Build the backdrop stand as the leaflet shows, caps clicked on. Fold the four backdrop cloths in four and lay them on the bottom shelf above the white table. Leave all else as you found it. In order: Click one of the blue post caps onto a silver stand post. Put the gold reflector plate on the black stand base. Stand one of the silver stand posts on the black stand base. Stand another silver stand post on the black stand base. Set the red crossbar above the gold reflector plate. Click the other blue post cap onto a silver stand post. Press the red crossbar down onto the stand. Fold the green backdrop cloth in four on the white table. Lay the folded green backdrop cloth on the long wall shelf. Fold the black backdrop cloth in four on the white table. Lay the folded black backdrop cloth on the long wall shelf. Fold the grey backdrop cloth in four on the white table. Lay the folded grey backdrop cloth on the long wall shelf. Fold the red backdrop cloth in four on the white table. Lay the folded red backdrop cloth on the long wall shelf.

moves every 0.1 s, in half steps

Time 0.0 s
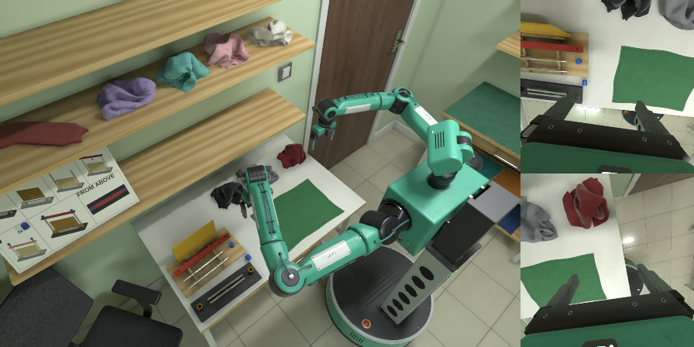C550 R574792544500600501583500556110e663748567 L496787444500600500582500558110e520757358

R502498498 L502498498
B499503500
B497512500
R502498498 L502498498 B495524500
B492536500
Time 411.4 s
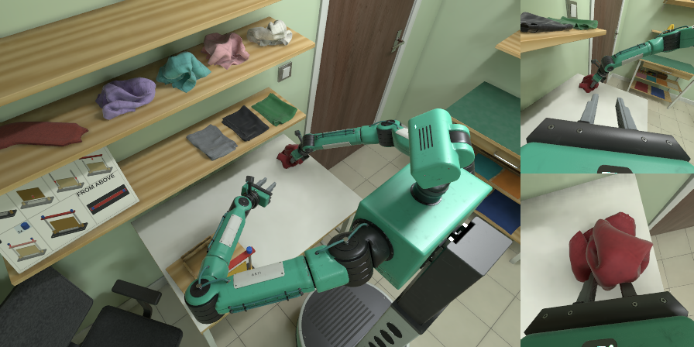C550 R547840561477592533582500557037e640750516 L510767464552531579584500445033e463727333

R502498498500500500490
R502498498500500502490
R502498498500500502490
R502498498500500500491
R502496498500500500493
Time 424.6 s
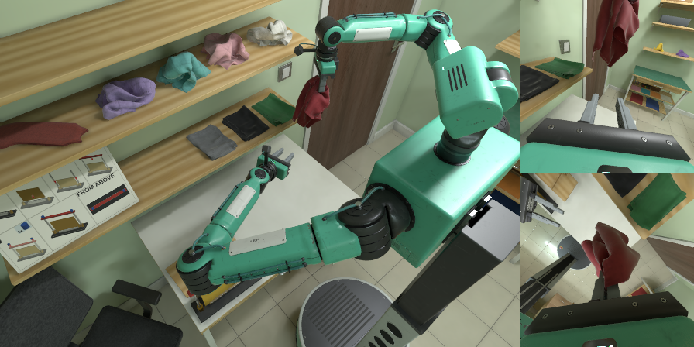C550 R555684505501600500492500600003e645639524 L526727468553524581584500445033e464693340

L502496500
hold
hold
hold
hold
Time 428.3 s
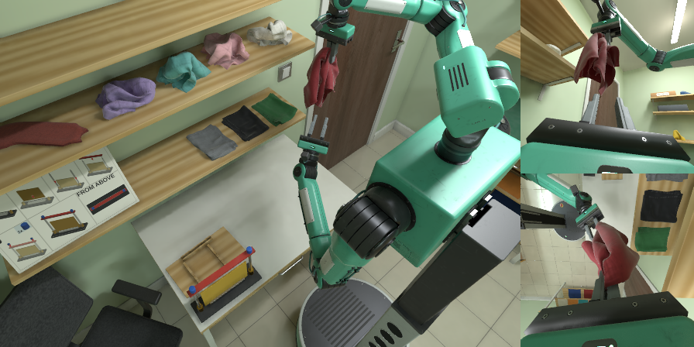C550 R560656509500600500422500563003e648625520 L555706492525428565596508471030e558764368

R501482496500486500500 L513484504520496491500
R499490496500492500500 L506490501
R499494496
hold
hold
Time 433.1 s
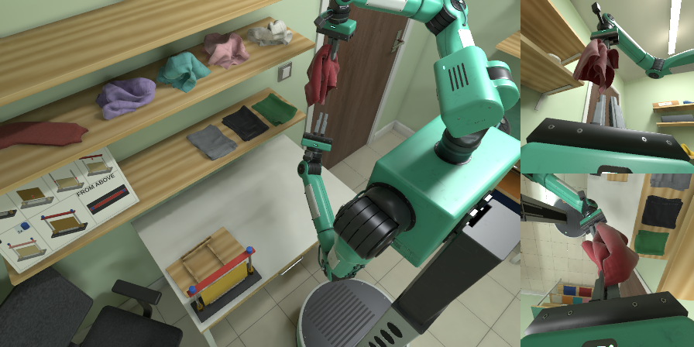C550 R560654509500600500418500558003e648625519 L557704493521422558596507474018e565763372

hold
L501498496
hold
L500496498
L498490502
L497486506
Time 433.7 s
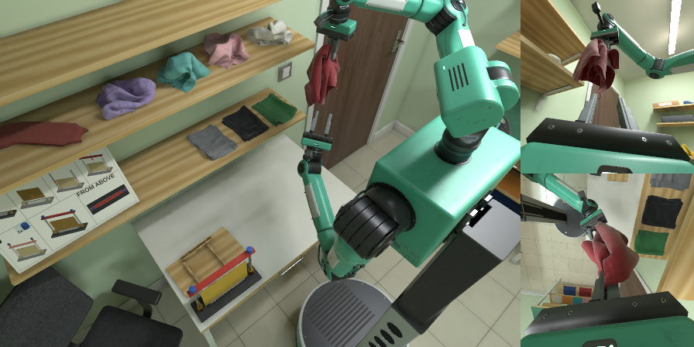C550 R560654509500600500418500558003e648625519 L557703493521422558596507474038e564763373

L496480511
L497478516e482496523
L499476516e475496524
L501476514e476494522
L503472515e480494523
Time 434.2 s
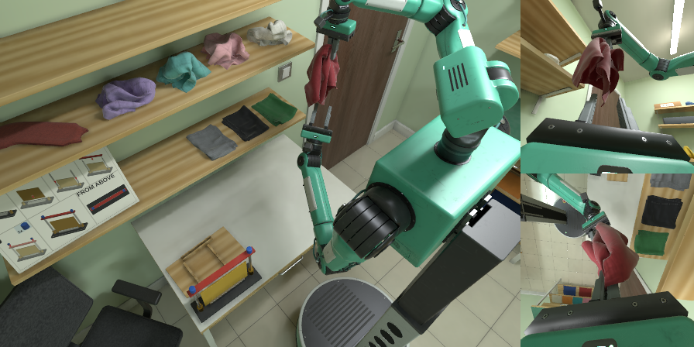C550 R560654509500600500418500558003e648625519 L556697498521422558596507474038e561762378

R499498494 L506472513e480492523
L508472514e482492523
L508474512e486492522
L506480509e487494518
L503488505e488496512
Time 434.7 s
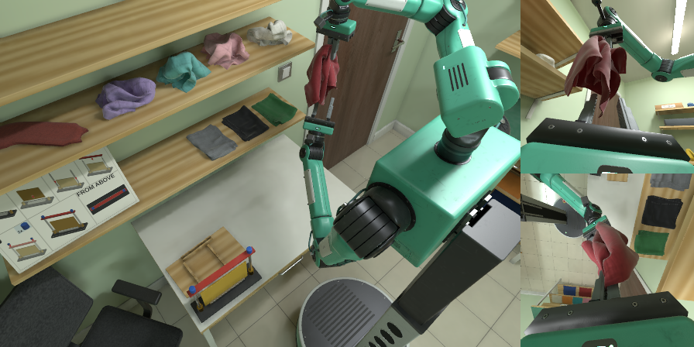C550 R560654509500600500418500558003e648625519 L558691502521421558596507474038e557760383

L500494500e491498506
Le495500503
hold
hold
L501498496500500500462
hold
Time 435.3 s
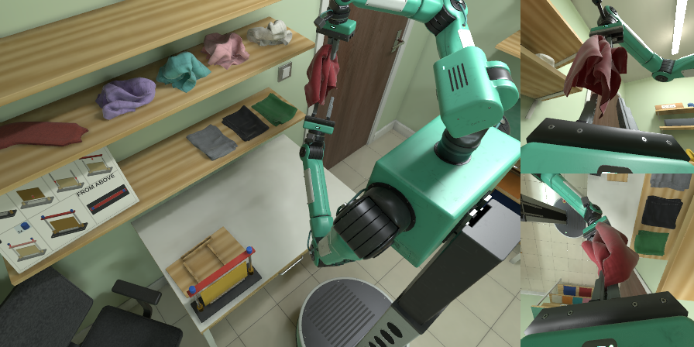C550 R560654509500600500418500558003e648625519 L558691503521422558596507474025e556760383

L499498496
hold
hold
hold
hold
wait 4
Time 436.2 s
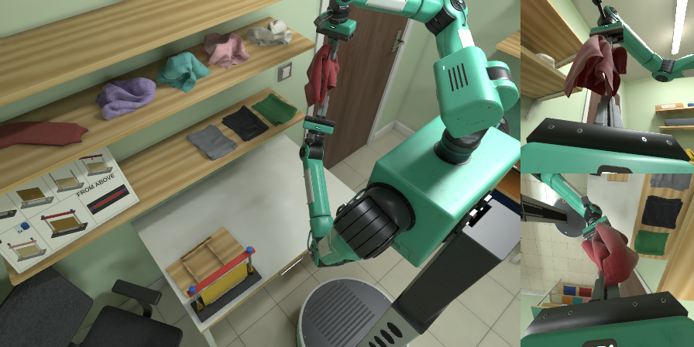C550 R560654509500600500418500558003e648625519 L558691503521422558596507474002e556760383

R505502495500500502500 L498498487501504506500
R509506494497502504500 L496498479500510512500e465500494
R516512493495502505500 L493498470501516518500e447498490
R520516491495504507500 L492498464502520521500e437494491
R524518492494504509500 L491498462502524525500e428492493
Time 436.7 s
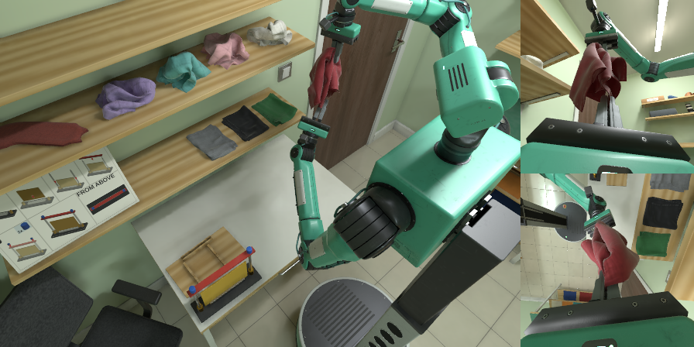C550 R564657508496600497420498560003e653627521 L557691497539425554591520462002e546760380

R524516492494504509500 L492496466502524525500e431488498
R524516490492504509500 L492498468499524526500e431484500
R524516490493504507500 L492496468497524526500e425478501
R522518492493504507500 L491496470495522528500e414474501
R520520491494504509500 L491496472495520528500e410466502
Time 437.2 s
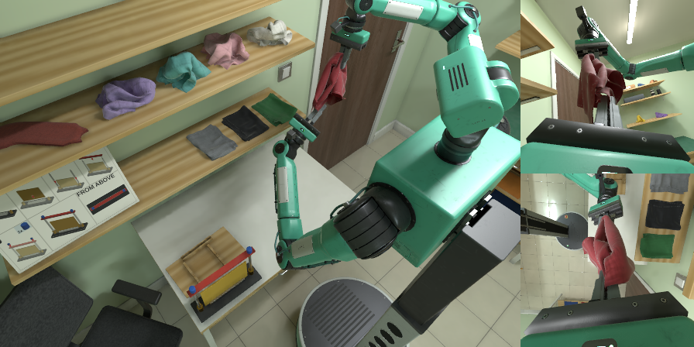C550 R570662507488599491422497563003e664633523 L555690490565440546574538444002e526755379

R516522489494504509500 L489496474495520528500
R514522488492504509500 L488496475493518527500
R512526490492506511500 L490496476491518529500
R510528490492506513500 L490494478491518529500
R508530487492506513500 L487494479491516529500
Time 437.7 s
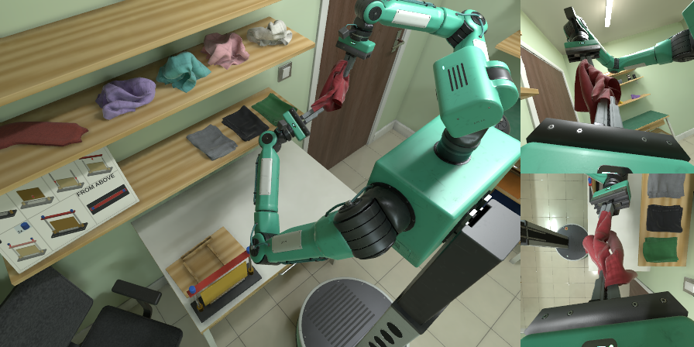C550 R573669506479597486426494567003e673640524 L553689485583459538555548431002e505745379

R506530487492506511500 L487494481489514528500e427440509
R506530487492506511500 L487494483486514530500
R506530487492506513500 L485492483486514530500
R506532489490506512500e529526497 L485492483486512530500
R506530489490506512500e529520495 L487490483484510530500
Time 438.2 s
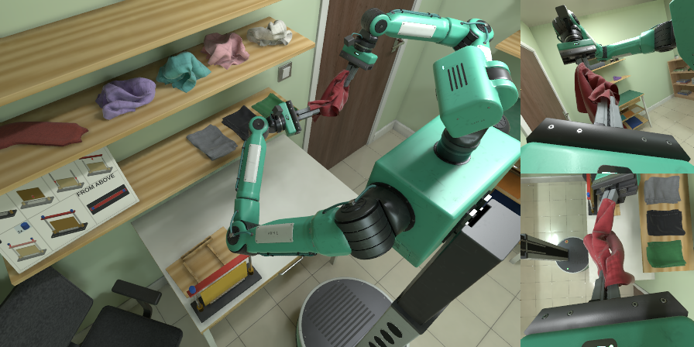C550 R574678503467592478431492572003e682647524 L549688481595490529530550419002e488729380

R506530487492506511500e527524497 L487488483484510530500
R506530487492506511500e527528497 L485488483485508528500
R504526489494504509500 L488490488487506524500
R503518492495504507531 L492490490491506519500
L495494493
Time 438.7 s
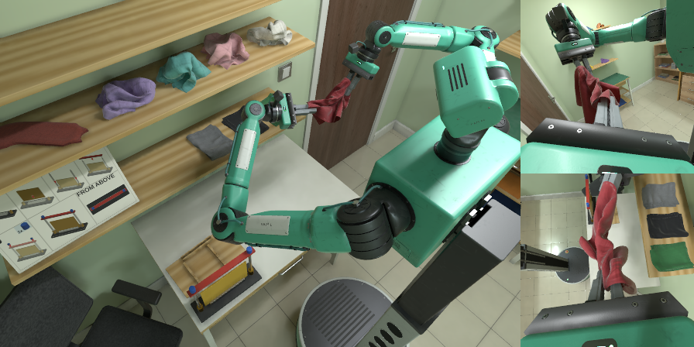C550 R575685501459588474434491575022e689653522 L546685478596513523515545412002e478715382

hold
R499498496
R501500496 L499496496500500502500
R504508501497502504500 L497494493497500508500
R507516505494504509500 L494492491494502513500
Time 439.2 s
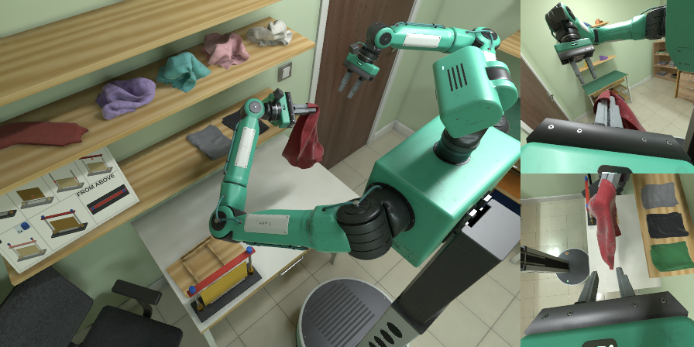C550 R576686502457586474435491576034e690654522 L545685478596517523514544411002e477713383

R513526508491508515500 L492486486488504522500
R518534513489510518500 L488482486485504528500
R521538516487510518500 L487480483482502531500e471426513
R519538516487510518500 L485480483482500533500e474424511
R518536515486510520500 L482478485482498533500e479426514
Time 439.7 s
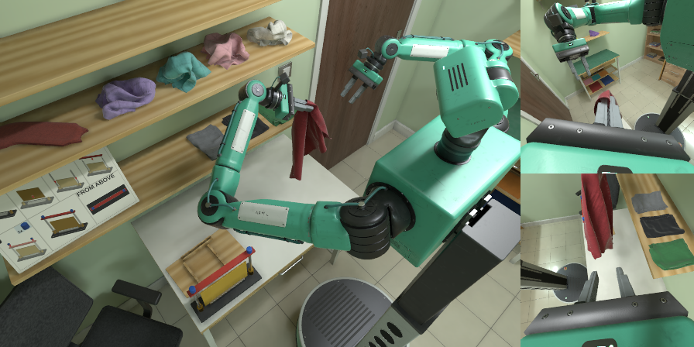C550 R580695506444577469443490581034e703662517 L542681475590541518503533406002e471697385

R516536513486510520500 L482478485482498531500e485430516
R512538512487510518500 L484480485482496531500
R505536507487510518500 L484478485484494532500
R495536503487508518500 L484478487484492532500
R486536497487508516500 L484478487482490531500
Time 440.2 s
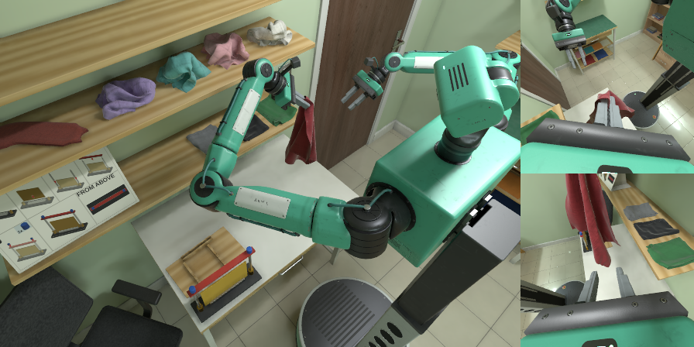C550 R581706509428560465452492587034e712668512 L538676472571569512501516401002e468679388

R479536492489508514500 L481480491482488531500
R475534489489508514500 L481478492484488530500
R472534487489508516500 L481478494486486530500
R472534487489508516500 L480478496484484530500
R472534487489508514500 L480476498485482528500e509438516
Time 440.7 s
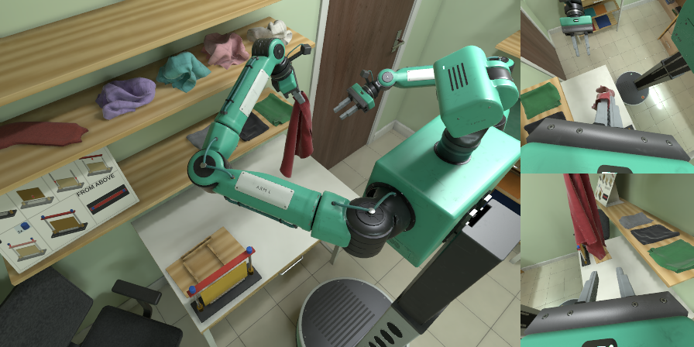C550 R574716507418546465459496591034e711674512 L533670472549587508512503401002e468663392

R474534487489508514500e480528509 L478476500487480526500e511438516
R474534487489508514500 L477476502489478526500
R474532489489508514500 L477476504489478526500
R477526490490508512500 L475476504489476526500
R483518491494506509500 L477476506489476526500
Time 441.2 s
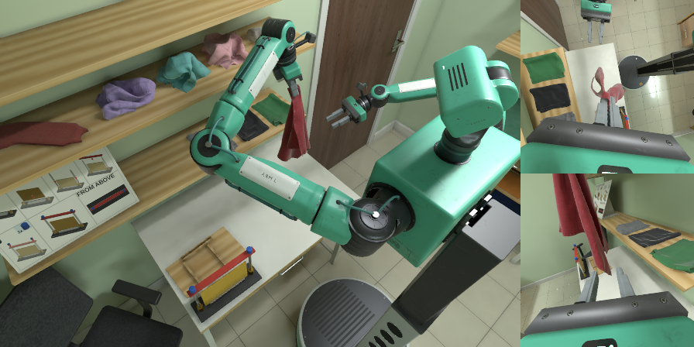C550 R568724505411532467465500594034e707684513 L527664473526596506531497405002e471649396

R493508495497502506500 L476474508489474525500e521438510
L476474508492474523500e522426502
R501498496500500500500 L474474508494472523500e525422498
L475476506494474523500e528428501
R499498496 L479478504494478519500e526442503
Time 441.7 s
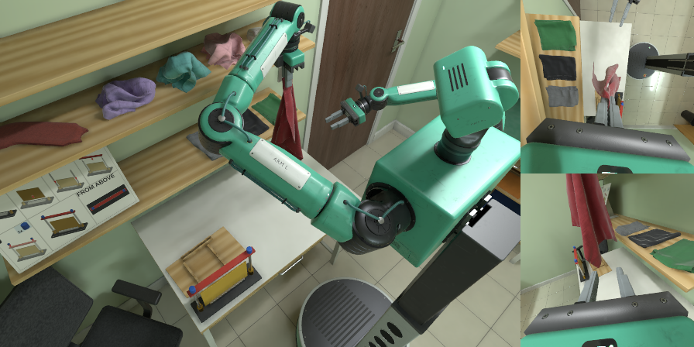C550 R568725505411531467466500594034e706686513 L521659476504600501553499415002e477630397

L485484503497484514500e520460504
L492490501499490506500e511480504
L494496497500496502500
hold
hold
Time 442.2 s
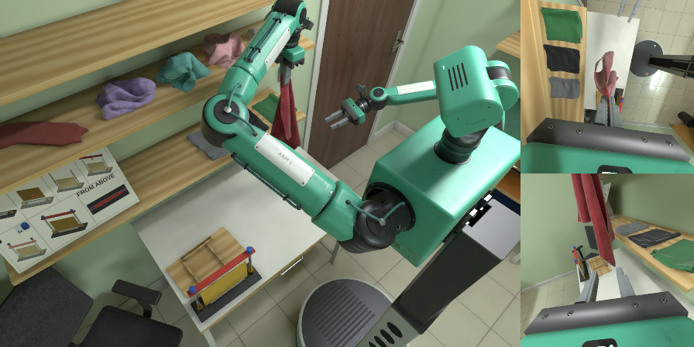C550 R567725505411531467466500594034e706686513 L519657477500600500558500418002e480625397

hold
hold
hold
hold
hold
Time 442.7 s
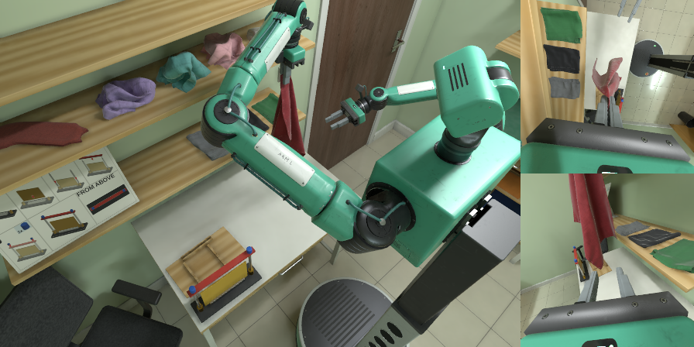C550 R567725505411531467466500594034e706686513 L519657477500600500557500418002e480625397

hold
hold
hold
L501498496
hold
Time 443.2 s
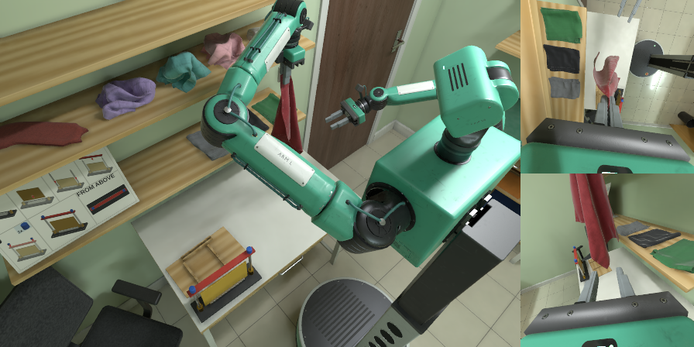C550 R567725505411531467466500594034e706686513 L519657477500600500557500418002e480625397

hold
hold
hold
hold
hold
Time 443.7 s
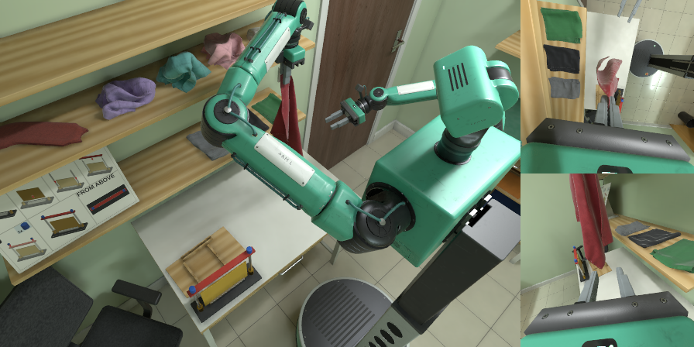C550 R567725505411531467466500594034e706686513 L519657477500600500557500418002e480625397

hold
hold
hold
hold
hold
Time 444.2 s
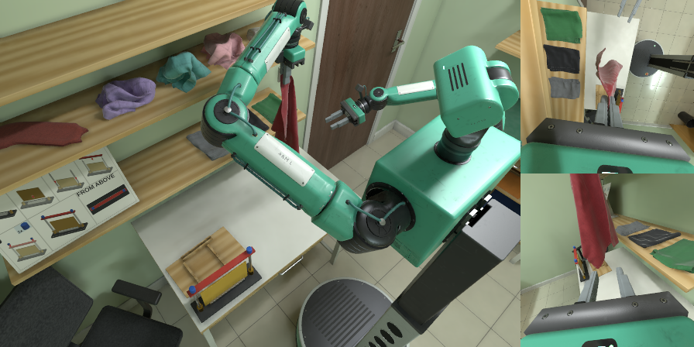C550 R567725505411531467466500594034e706686513 L519657477500600500557500418002e480625397

hold
hold
hold
hold
hold
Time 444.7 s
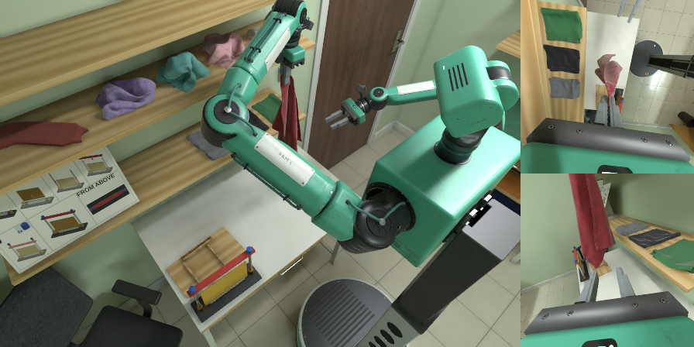C550 R567725505411531467466500594034e706686513 L519657477500600500557500418002e480625397

hold
hold
hold
hold
hold
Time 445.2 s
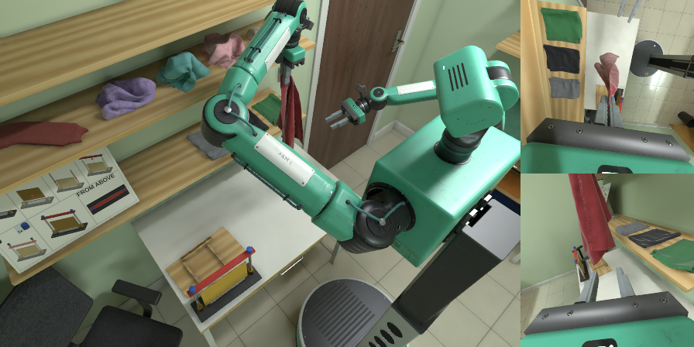C550 R567725505411531467466500594034e706686513 L519657477500600500557500418002e480625397

hold
hold
hold
hold
hold
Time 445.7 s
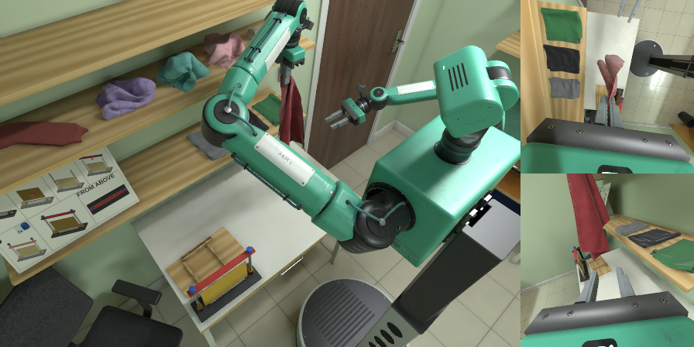C550 R567725505411531467466500594034e706686513 L519657477500600500557500418002e480625397

hold
hold
hold
hold
hold
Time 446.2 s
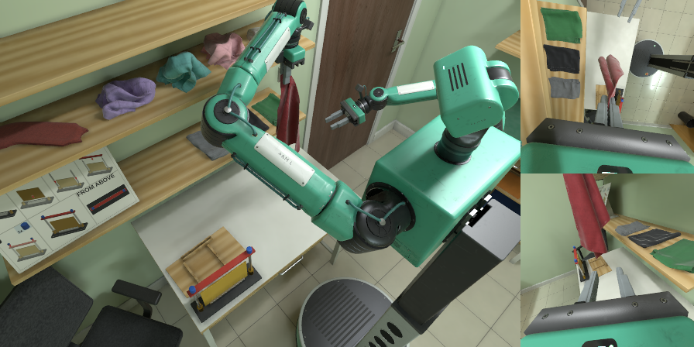C550 R567725505411531467466500594034e706686513 L519657477500600500557500418002e480625397

hold
hold
hold
hold
hold
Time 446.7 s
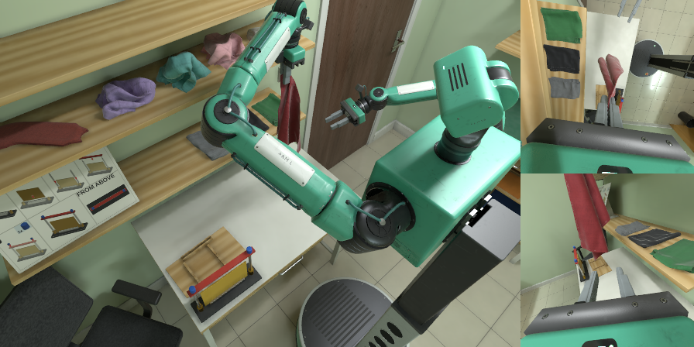C550 R567725505411531467466500594034e706686513 L519657477500600500557500418002e480625397

hold
hold
hold
hold
hold
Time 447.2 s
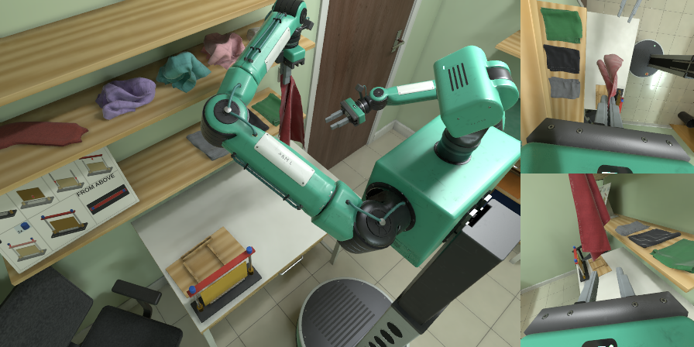C550 R567725505411531467466500594034e706686513 L519657477500600500557500418002e480625397

hold
hold
hold
hold
hold
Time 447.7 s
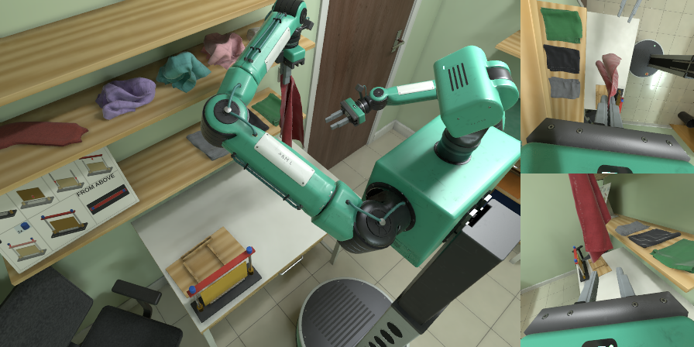C550 R567725505411531467466500594034e706686513 L519657477500600500557500418002e480625397

hold
hold
hold
hold
hold
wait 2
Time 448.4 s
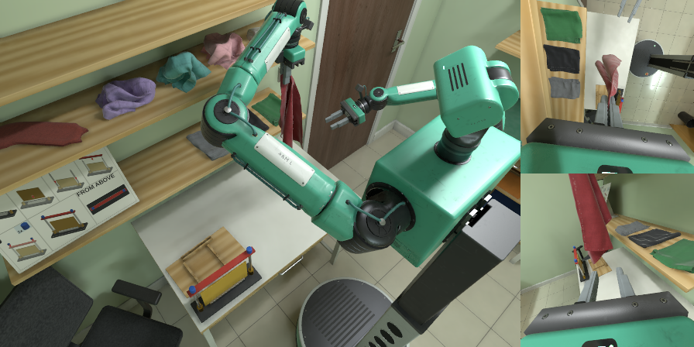C550 R567725505411531467466500594034e706686513 L519657477500600500557500418002e480625397

hold
hold
hold
hold
hold
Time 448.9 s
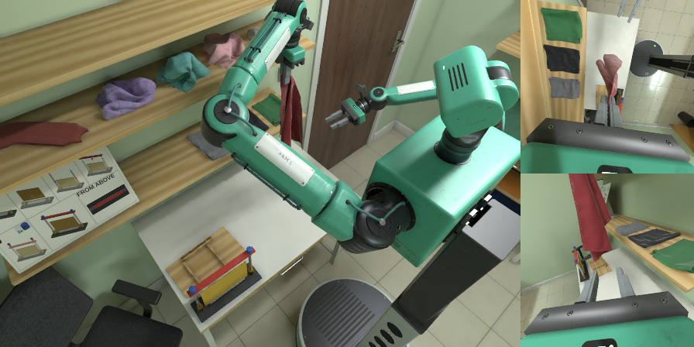C550 R567725505411531467466500594034e706686513 L519657477500600500557500418002e480625397

hold
hold
hold
hold
hold
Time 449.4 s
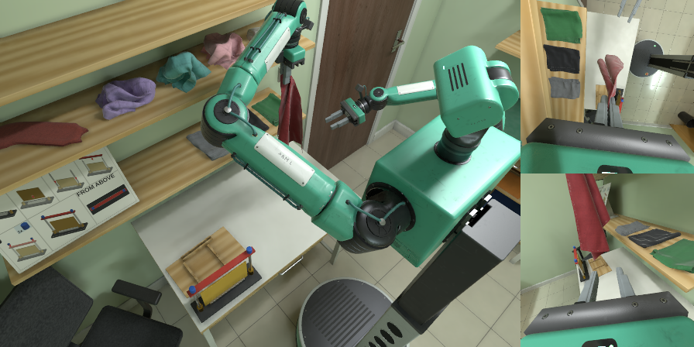C550 R567725505411531467466500594034e706686513 L519657477500600500557500418002e480625397

hold
hold
hold
hold
hold
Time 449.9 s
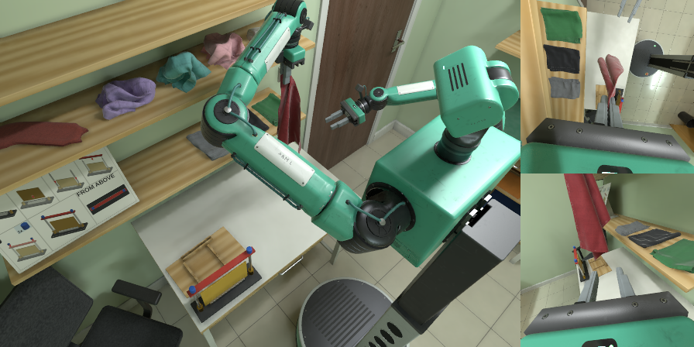C550 R567725505411531467466500594034e706686513 L519657477500600500557500418002e480625397

hold
hold
hold
hold
hold
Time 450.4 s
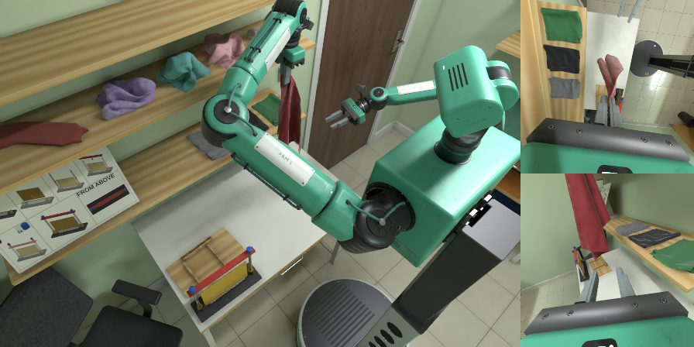C550 R567725505411531467466500594034e706686513 L519657477500600500557500418002e480625397

hold
hold
hold
hold
hold
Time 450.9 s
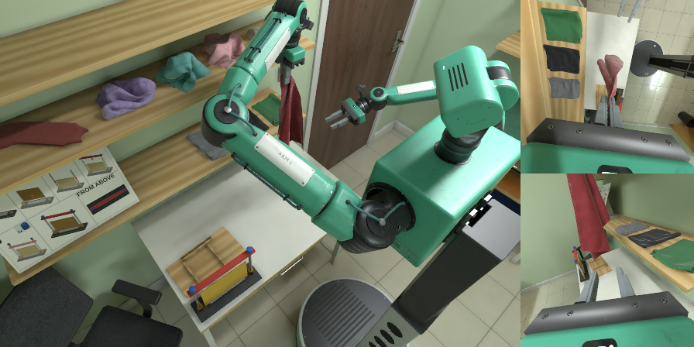C550 R567725505411531467466500594034e706686513 L519657477500600500557500418002e480625397

hold
hold
hold
hold
hold
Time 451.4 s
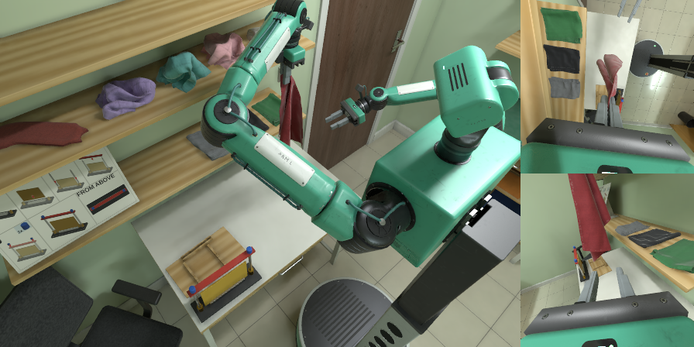C550 R567725505411531467466500594034e706686513 L519657477500600500557500418002e480625397

hold
hold
hold
hold
hold
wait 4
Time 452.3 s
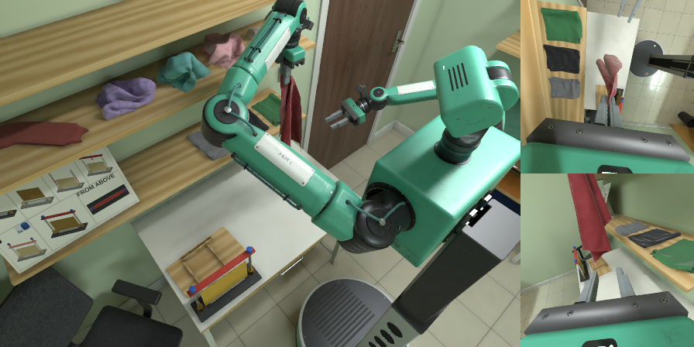C550 R567725505411531467466500594034e706686513 L519657477500600500557500418002e480625397

hold
hold
hold
hold
hold
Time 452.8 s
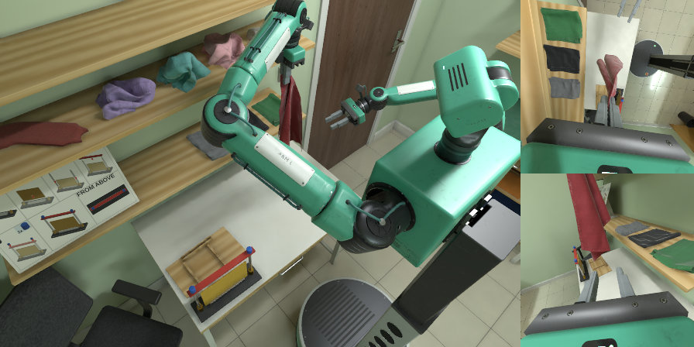C550 R567725505411531467466500594034e706686513 L519657477500600500557500418002e480625397

hold
hold
hold
hold
hold
hold
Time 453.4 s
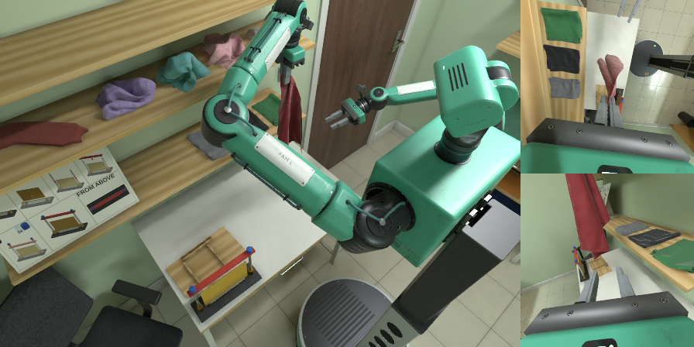C550 R567725505411531467466500594034e706686513 L519657477500600500557500418002e480625397

hold
hold
hold
hold
hold
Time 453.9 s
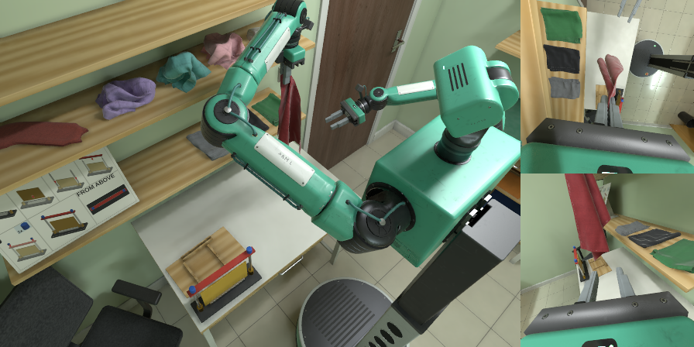C550 R567725505411531467466500594034e706686513 L519657477500600500557500418002e480625397

hold
hold
hold
hold
hold
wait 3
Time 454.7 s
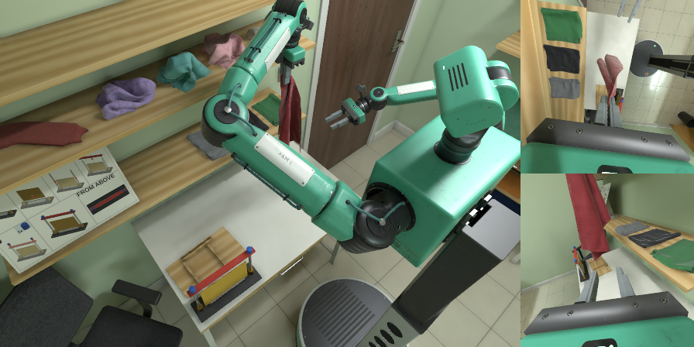C550 R567725505411531467466500594034e706686513 L519657477500600500557500418002e480625397

hold
hold
hold
hold
hold
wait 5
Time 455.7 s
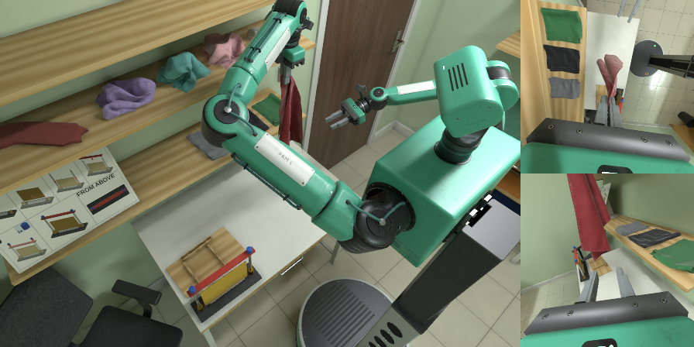C550 R567725505411531467466500594034e706686513 L519657477500600500557500418002e480625397

R499498496 L501498494500494500500
R497498495 L501498494500490500500
R493498495500502502500 L501498494500486500500
R491498494e494514501 L501500494500482500500
R491498492e494520499 L503500492500480500500
